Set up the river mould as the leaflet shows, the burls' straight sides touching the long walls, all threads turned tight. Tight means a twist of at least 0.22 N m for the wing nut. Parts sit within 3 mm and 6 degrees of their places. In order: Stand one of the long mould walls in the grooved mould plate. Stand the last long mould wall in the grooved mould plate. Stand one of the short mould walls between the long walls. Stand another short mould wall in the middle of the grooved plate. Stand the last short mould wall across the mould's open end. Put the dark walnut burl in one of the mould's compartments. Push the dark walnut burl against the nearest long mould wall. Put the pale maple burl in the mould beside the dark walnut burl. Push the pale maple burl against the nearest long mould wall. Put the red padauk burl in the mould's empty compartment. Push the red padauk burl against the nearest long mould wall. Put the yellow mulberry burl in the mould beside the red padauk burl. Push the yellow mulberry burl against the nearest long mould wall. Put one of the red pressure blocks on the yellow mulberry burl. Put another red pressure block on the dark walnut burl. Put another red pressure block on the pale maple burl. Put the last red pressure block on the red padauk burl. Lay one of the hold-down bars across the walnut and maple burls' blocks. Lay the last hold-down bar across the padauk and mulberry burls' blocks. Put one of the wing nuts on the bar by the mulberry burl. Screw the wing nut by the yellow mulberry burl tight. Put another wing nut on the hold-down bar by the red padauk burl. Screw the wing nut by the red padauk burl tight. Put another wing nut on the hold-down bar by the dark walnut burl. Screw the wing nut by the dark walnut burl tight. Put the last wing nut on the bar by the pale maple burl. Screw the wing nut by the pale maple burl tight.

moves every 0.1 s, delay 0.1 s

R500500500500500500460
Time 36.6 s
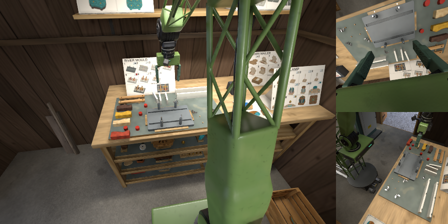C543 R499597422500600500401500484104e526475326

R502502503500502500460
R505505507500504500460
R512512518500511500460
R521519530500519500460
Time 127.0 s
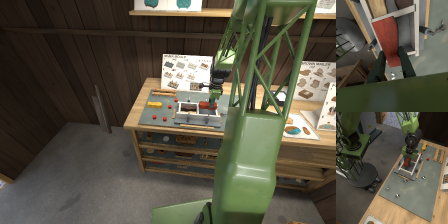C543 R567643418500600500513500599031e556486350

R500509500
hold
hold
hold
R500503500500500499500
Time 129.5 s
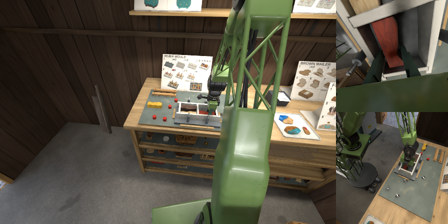C543 R568662419501600500514500599038e559496365

R500494500
R500484500
R500482504
R500491512
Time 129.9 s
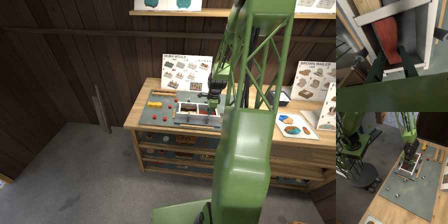C543 R568657419501600500514500599036e558494363

R500499520500499501476
R499500523
R500500518
R500501509
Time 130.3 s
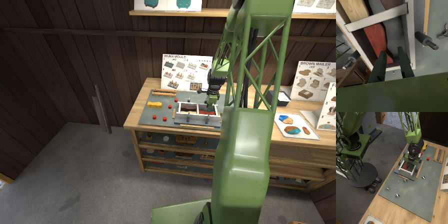C543 R568656427500600500513500599022e558495364

hold
hold
hold
R500508500
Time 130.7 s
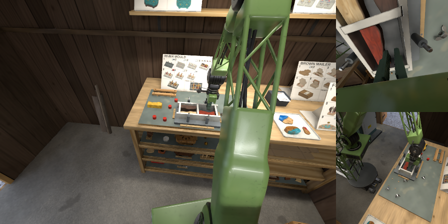C543 R568656428500600500513500599012e558496366

R500514500
R500515500
R500509499
R500505498
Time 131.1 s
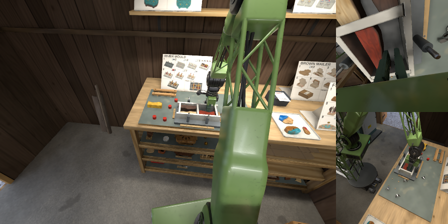C543 R568661428500600500513500599012e558499369

R499502496
R499500494
R499499493
R499499492
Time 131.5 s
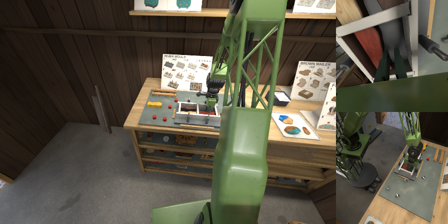C543 R567662426500600500513500599012e558499369

R499500492
R499501494
R500500497
hold
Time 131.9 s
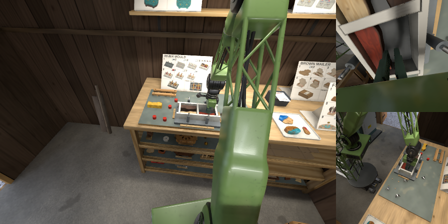C543 R567662423500600500513500599012e558498368

hold
hold
R500500501
R500499501
R500491501
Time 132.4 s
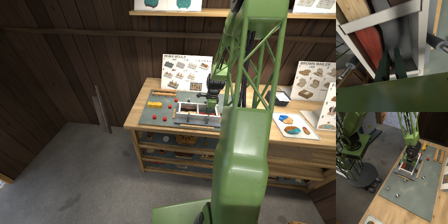C543 R567662423500600500513500599012e558498368

R499481501500500500540
R494474502
R486474504
R470483509
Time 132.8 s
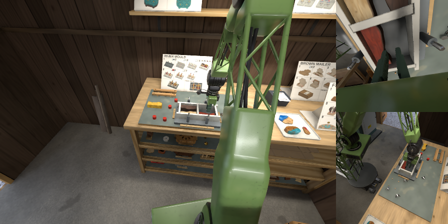C543 R566655424500600500513500599025e557494363

R454494514
R444501516
R442501516
R441499517
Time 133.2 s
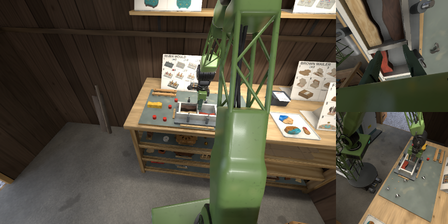C543 R549651429501600500513500599052e546493362

R441500517
R441500517
R441501517
R441501517
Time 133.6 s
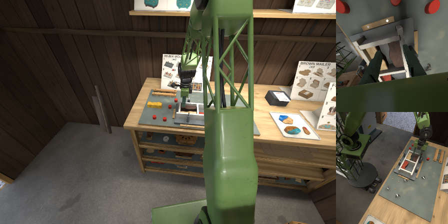C543 R523651436501600500513500599052e531496366

R442500517
R441500517
R441500517
R442500517
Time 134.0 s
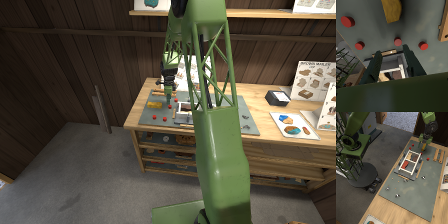C543 R498651444501600500513500599052e516501370

R446501516
R458504512
R473508508
R487514504
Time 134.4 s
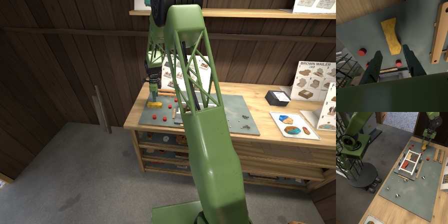C543 R476651450501600500513500599052e503507373

R495519502
R500514500
R500505500
hold
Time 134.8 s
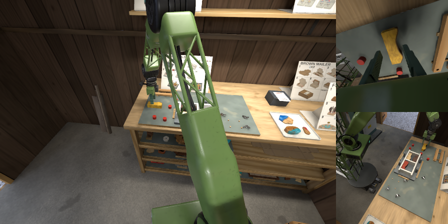C543 R472658451501600500513500599052e500511376

R500500500
R500501500
R500507500
R500514500
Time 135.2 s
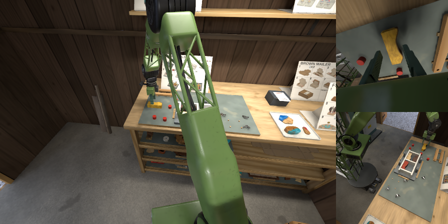C543 R472658451500600500513500599052e500511377

R500520500
R500521499
R499514500
R500504500500500501460
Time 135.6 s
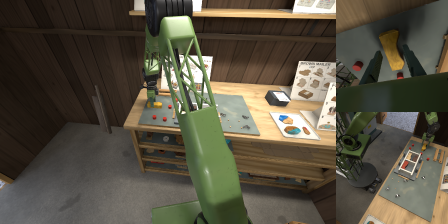C543 R472665451500600500513500599052e499515380

R500500500500500501460
R500500500500500500460
R500500500500500500460
R500500500500500500500
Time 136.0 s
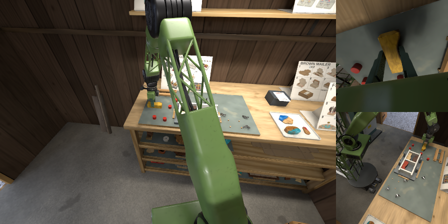C543 R472666451500600500513500599033e499515381

R500500500
R500499500
R500495500
R502489500500498500500
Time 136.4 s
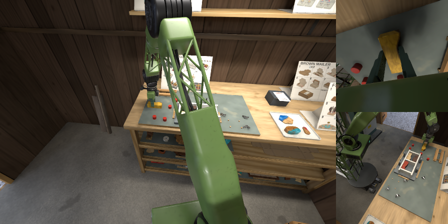C543 R472666451500600500513500599032e499515381

R509474498500491500500
R518461495500483500500
R528455492500475500500
R535456491500468500500
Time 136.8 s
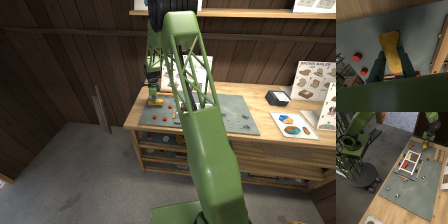C543 R476656450500600500500500600032e503509375

R538462491500464500500
R538469491500464499500
R537478491500464499500
R538487490499465500500
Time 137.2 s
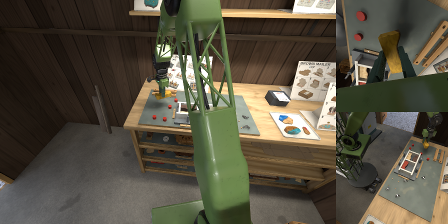C543 R491640446500600501451499587032e515498365

R538496491499465500500
R537500492500464499500
R538500490500464499500
R538499490500464500500
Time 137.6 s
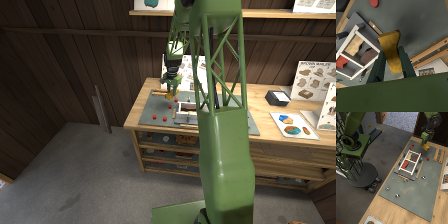C543 R507637442500600500414500550032e524493361

R538500491500464500500
R537500491500465500500
R537499490500465499500
R536499491500465499500
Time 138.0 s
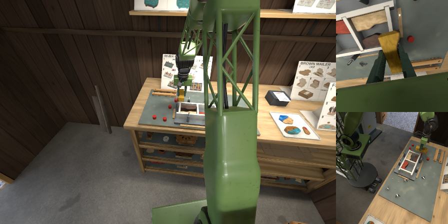C543 R524637438499600500400499499032e533491358

R536499491500466500500
R537500491500466500500
R536500491500466500500
R536500491500466499500
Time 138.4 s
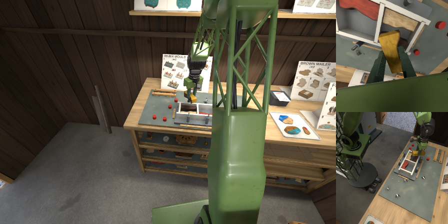C543 R539636434499600500413500450032e541489355

R536500491500466499500
R536500491500466500500
R536500491500466500500
R534503492500468500500
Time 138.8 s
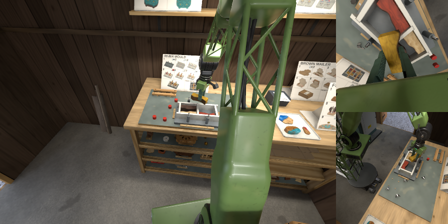C543 R555637430500600500449500414032e550487353

R527513493500474499500
R519523496500482499500
R508523499500491500500
R502517499
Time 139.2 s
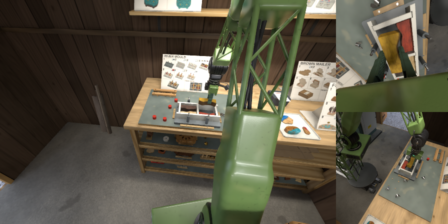C543 R567642427500600500485500401032e556489355

R500508499
hold
R500500500
hold
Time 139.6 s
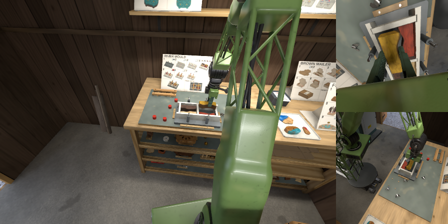C543 R567646427500600500487500401032e557491358

hold
R501502501
R501506501500499499500
R501509501
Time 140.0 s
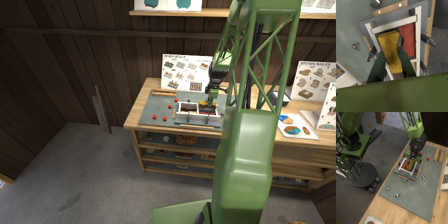C543 R567647427500600500487500401032e557491359

R500510501
R501511500
R500512500
R500512500
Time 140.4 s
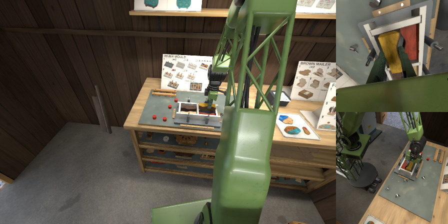C543 R568651428501600500488500401032e557494362

R500512500
R500513500
R500513500
R500512500
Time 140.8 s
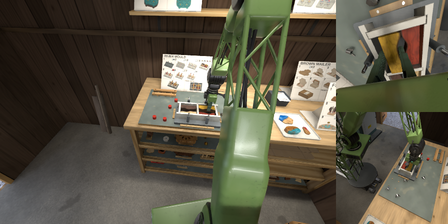C543 R568657428501600500488500401032e558496366

R500511500
R500508500
R500504500
hold
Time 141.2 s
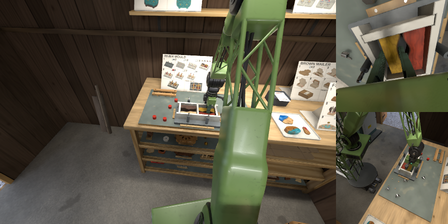C543 R568662428500600500488500401032e559499369

R500501500
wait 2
R500501500500500500510
R500501500500500500505
R500501500
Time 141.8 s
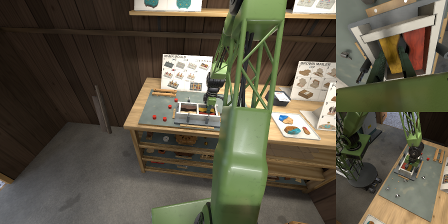C543 R568662428501600500488500401034e559499369

hold
R500498500
R500495500
R500485500
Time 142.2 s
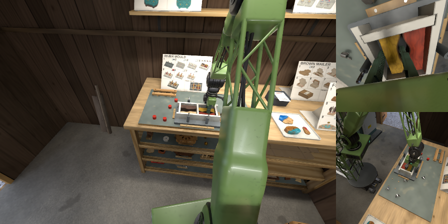C543 R568661428501600500488500401037e559499369

R500473500
R500465500
R500462500
R500469500
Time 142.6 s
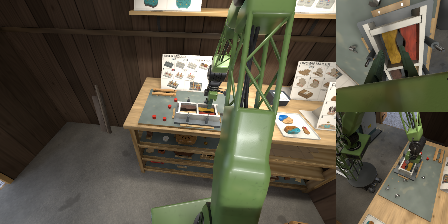C543 R568650428501600500488500401037e557494362

R500480500
R500491503
R501497506
R501500510500500500540
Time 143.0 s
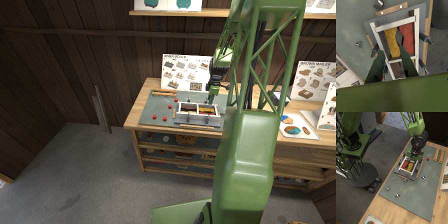C543 R568642429501600500488500401037e556489356

R502501515500501500540
R502500516500501500540
R502500514500500500540
R501500509500500501540
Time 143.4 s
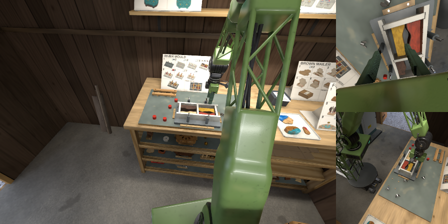C543 R569642434501600500487500401068e557491359

R500500504500500500528
hold
hold
hold
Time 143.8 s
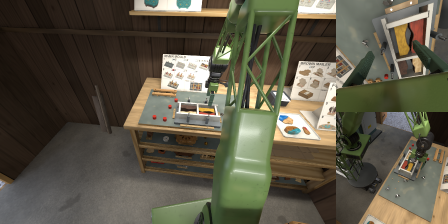C543 R569642436500600500488500401103e557492360

R500503500
R500507500
R500514500
R500521500
R500526500
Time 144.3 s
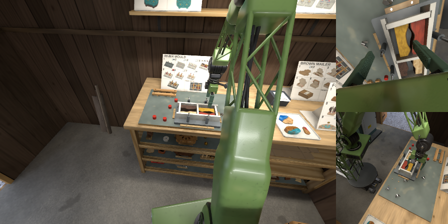C543 R569645436500600500488500401103e557494362

R500528500
R500523500
R500516500
R500508500
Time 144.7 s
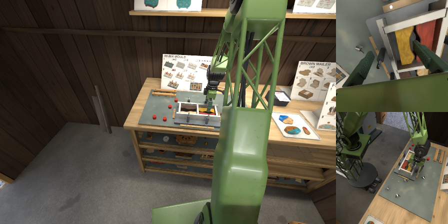C543 R569656436500600500488500401103e558499369

R500503501
R500500502
R501500504
R501500507
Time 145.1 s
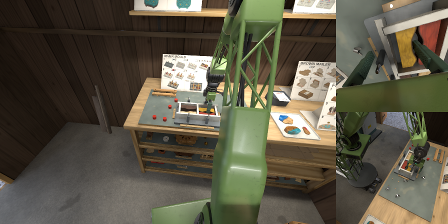C543 R569658436500600500488500401103e559500371

R501500508
R501500508
R501500507
R501500505
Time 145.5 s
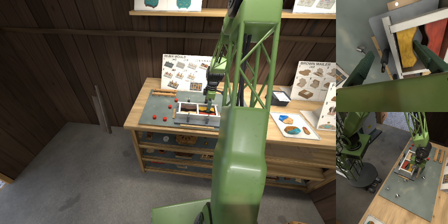C543 R569658439500600500488500401103e559501372

hold
R500501501
R500501501
hold
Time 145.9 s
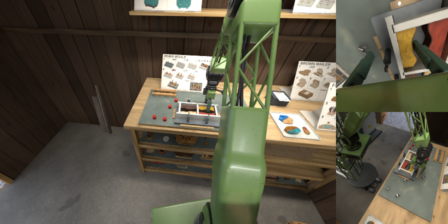C543 R569658441500600499488499401104e559502373

hold
R500500499
R500499498
R500495498
